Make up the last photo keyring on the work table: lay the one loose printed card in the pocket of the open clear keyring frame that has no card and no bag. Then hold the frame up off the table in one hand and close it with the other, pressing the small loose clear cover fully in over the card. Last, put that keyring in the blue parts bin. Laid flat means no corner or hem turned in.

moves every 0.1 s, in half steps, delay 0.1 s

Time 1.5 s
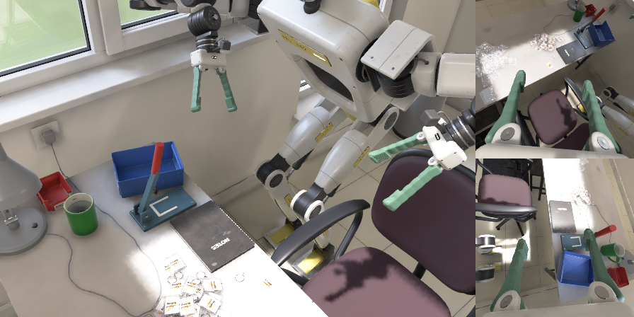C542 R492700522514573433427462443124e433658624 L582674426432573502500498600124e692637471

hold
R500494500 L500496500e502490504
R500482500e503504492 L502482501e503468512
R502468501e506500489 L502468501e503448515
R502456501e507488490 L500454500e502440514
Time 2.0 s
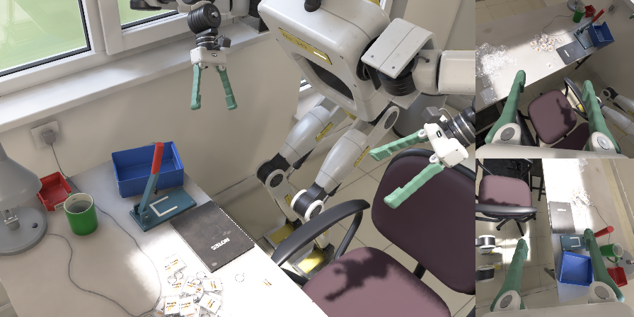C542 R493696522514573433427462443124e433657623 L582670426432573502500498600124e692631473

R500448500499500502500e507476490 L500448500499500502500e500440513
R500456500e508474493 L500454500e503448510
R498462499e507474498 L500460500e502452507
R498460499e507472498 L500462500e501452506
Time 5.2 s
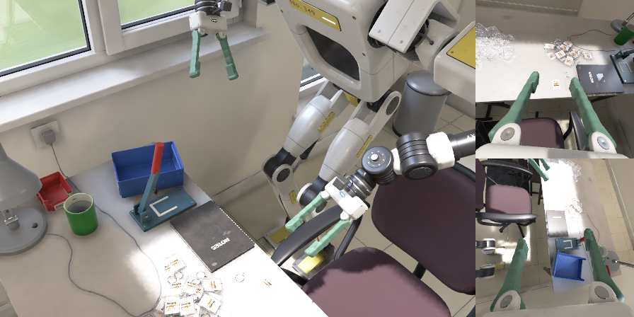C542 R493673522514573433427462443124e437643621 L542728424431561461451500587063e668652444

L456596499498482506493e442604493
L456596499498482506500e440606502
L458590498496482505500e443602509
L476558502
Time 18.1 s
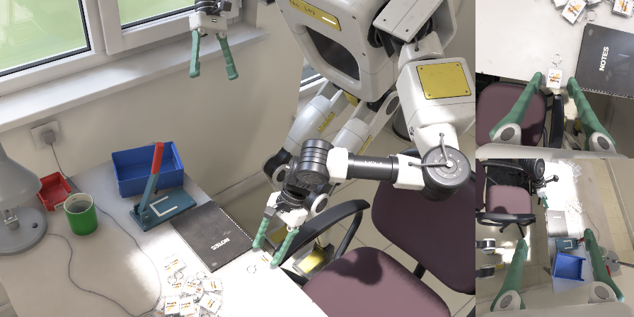C542 R492673522514573433427462443124e437643621 L529758441467591473437500578056e623680438

L497486498479500527500
L495486496479500527500
L495488496482500524500e569512518
L497490498485500519500e561514519
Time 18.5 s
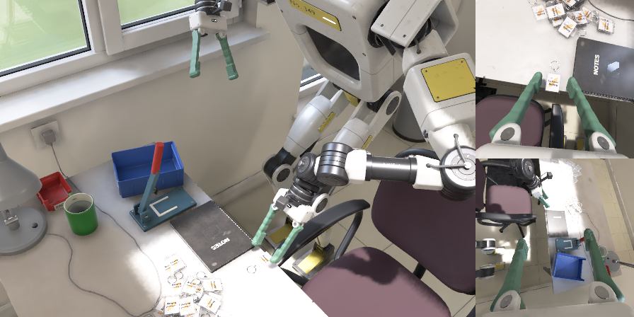C542 R493673522514573433427462443124e437643621 L528755441452579461437500578056e636682441

L498490499487502517500e554512519
L500490497488500516500e546508515
Le526504509
L500496497
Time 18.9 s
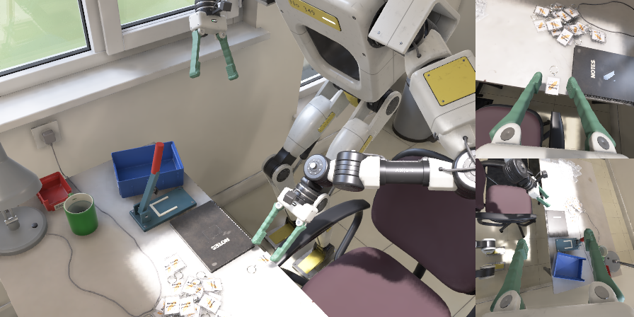C542 R493672522514573433427462443124e437643621 L528753440445571455437500577056e644684444

hold
hold
L473494522495502506500
L446488541491502511500
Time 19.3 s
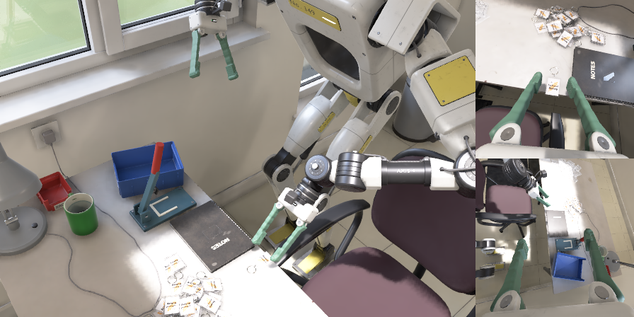C542 R493673522514573433427462443124e437643621 L525753442443569455437500578056e644685445

L439486547491502511500
L444486540491502511500
L446488537491502511500
L443492542491502511500
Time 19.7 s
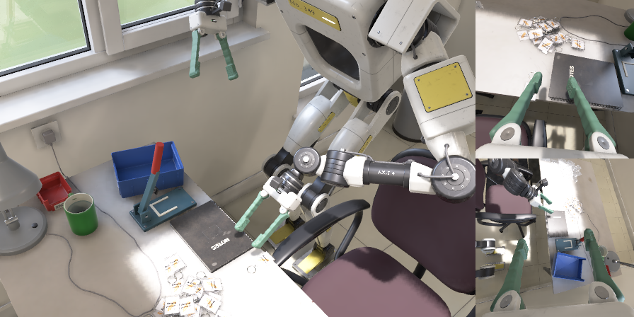C542 R492673522514573433427462443124e437643621 L513750451438562452439499579056e633694447

L432496549491500508500
L427504552494500505500
L427512550
L450510532
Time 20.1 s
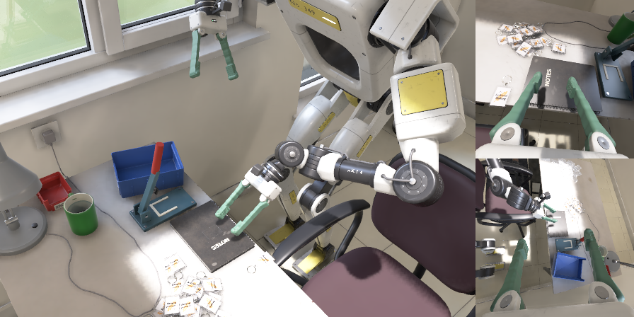C542 R492673522514573433427462443124e437643621 L498751462435558450439500579056e613702452

L480504513
L499500502
R501500498
hold
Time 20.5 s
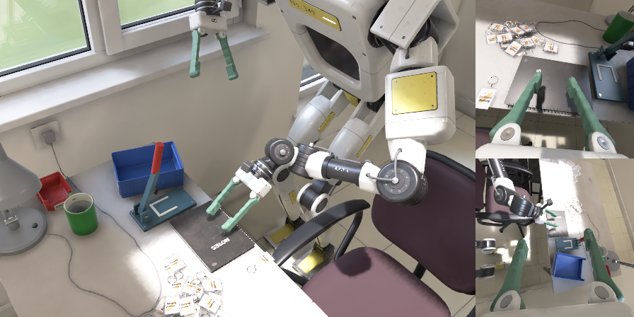C542 R493673522514573433427462443124e437643621 L496752464435557450439500579056e610702453

L500500500
R500500500 L502504501500500500460
L505514506500500500460
L507520508500500500460
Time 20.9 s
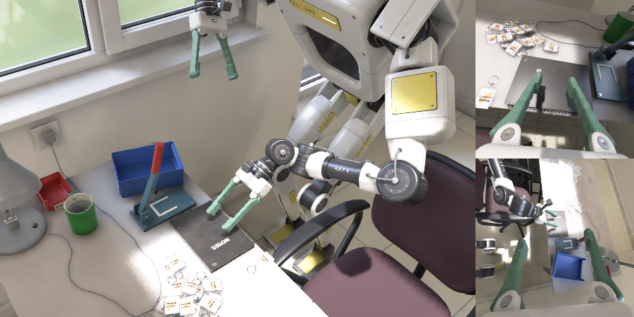C542 R493673522514573433427462443124e437643621 L496753465435557450439500579056e609703454

L505520506
L503518502500502500465
L502518501
L502514501
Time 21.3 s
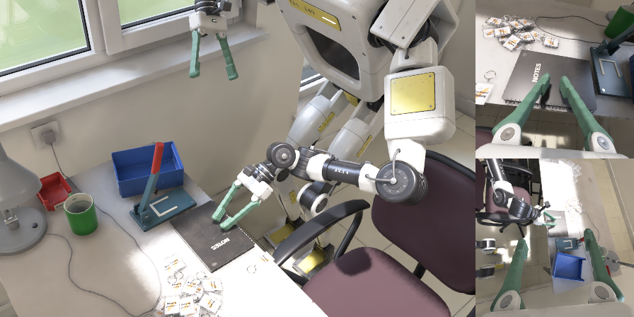C542 R492673522514573433427462443124e437643621 L497757465435557450440500580014e610704455

hold
L500502500
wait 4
L492500494
L483500487
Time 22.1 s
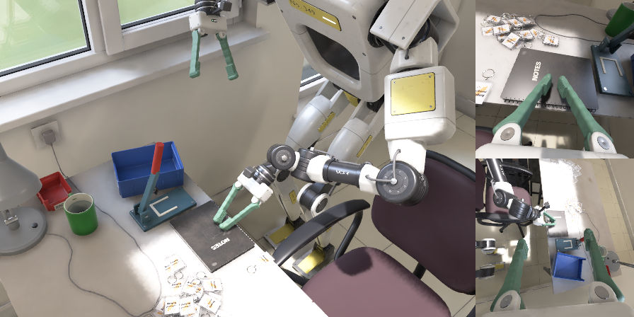C542 R493673522514573433427462443124e437643621 L497758465435557451440500580013e610704455

L475500481500498500500
L473500479
L471500478
L471500478
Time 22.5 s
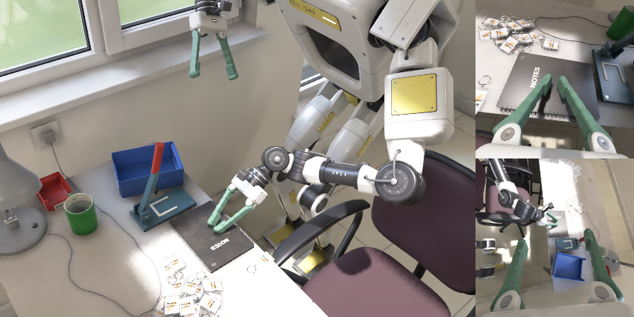C542 R492673522514573433427462443124e437643621 L491757461435557450439500579013e609705456

L473500479
L473502479
L473502479
L475502481
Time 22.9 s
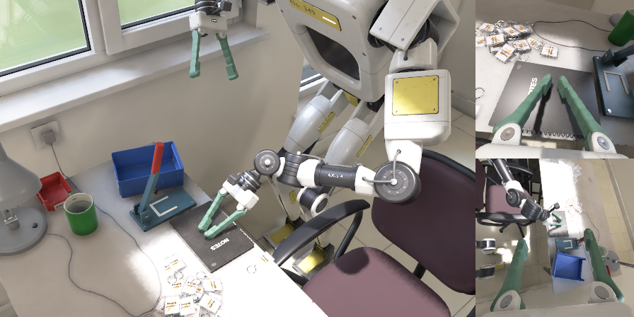C542 R493673522514573433427462443124e437643621 L485757457435557450439500579013e608706457

L479502484
L487500487
L492492491
L490484493503500500521
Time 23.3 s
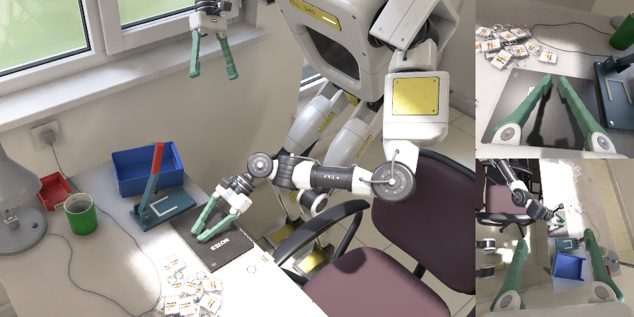C542 R492673522514573433427462443124e437643621 L482757454435557450439500579014e606706458

L480482487506500495500
L470488477507500490538
L465494473509500489500
L468498476509500489500
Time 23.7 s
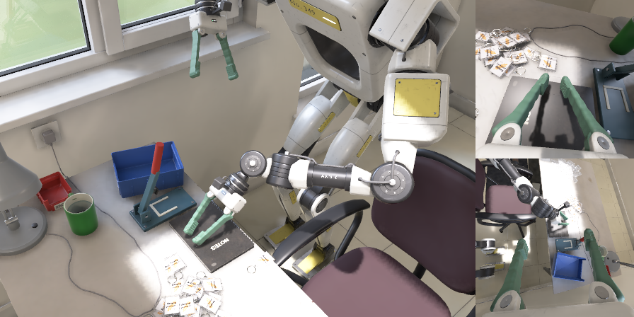C542 R493673522514573433427462443124e437643621 L477754450438562452439500579040e603709461

L481498485506500492500
hold
L500498500
hold
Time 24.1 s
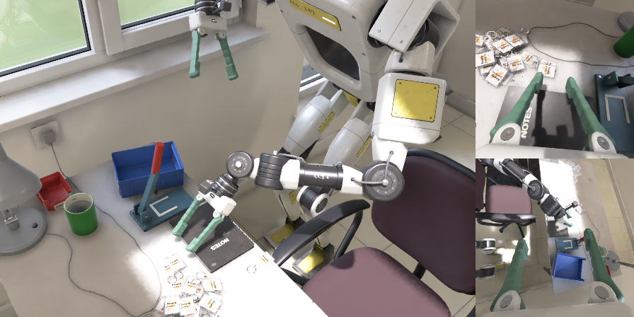C542 R492673522514573433427462443124e437643621 L473754447441567455439500579052e600711464

L500500500501500498494
L498506499507500490500
L497512498513500483500
L497516498515500481500
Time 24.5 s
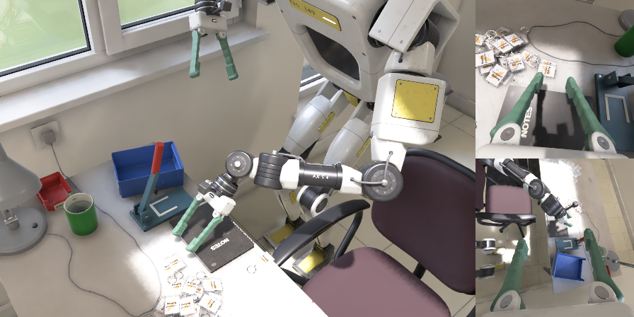C542 R493673522514573433427462443124e437643621 L473755447444571457439500579046e596714469

L500516497512498484500
L501518498
L502516501
L500510500500500500500
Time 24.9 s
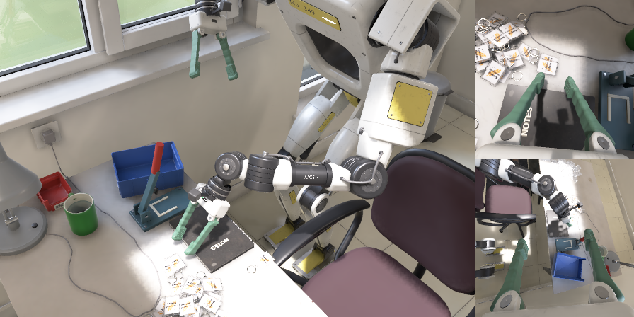C542 R492673522514573433427462443124e437643621 L473758447451579462438500579046e592715473

hold
hold
L500500500500500500481
hold
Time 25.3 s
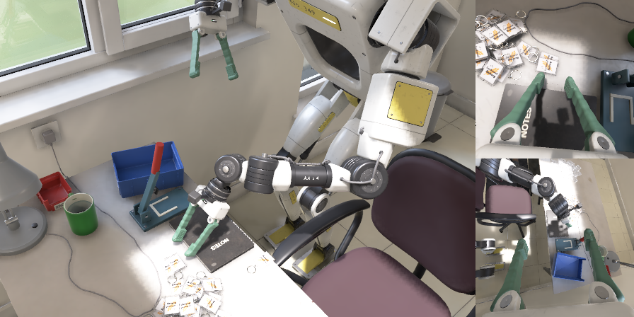C542 R492673522514573433427462443124e437643621 L473759447451579462438500579046e592715473

hold
hold
hold
hold
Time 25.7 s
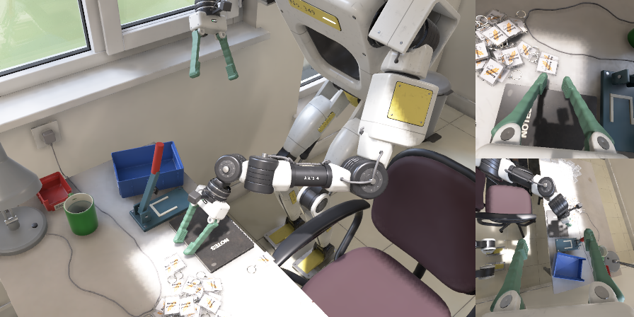C542 R492673522514573433427462443124e437643621 L473759447451579462438500579033e592715473

hold
L500500500500500500504
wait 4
L505490506
L511482511
L524486518
L530494523
L521498516
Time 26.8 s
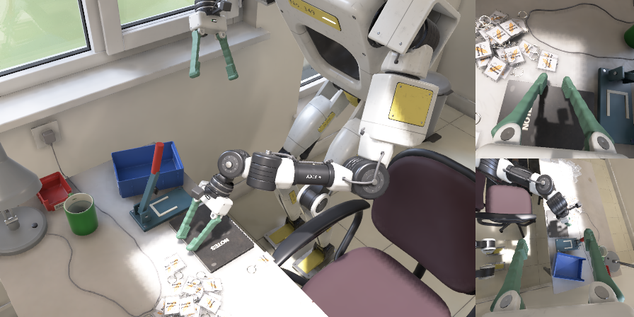C542 R492673522514573433427462443124e437643621 L477756450451578462439500579033e595718475

hold
hold
hold
hold
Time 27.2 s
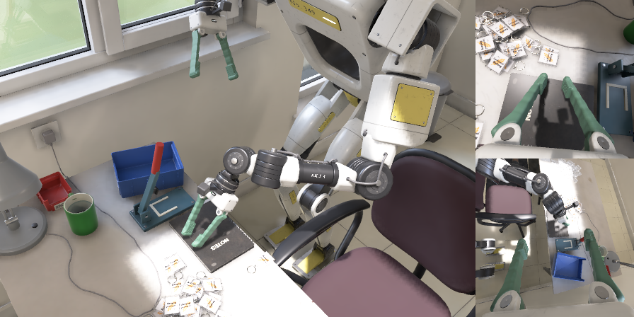C542 R492673522514573433427462443124e437643621 L478756451451579462438500579033e596718475

Le497490488
Le495478471
Le492472464
Le490472467
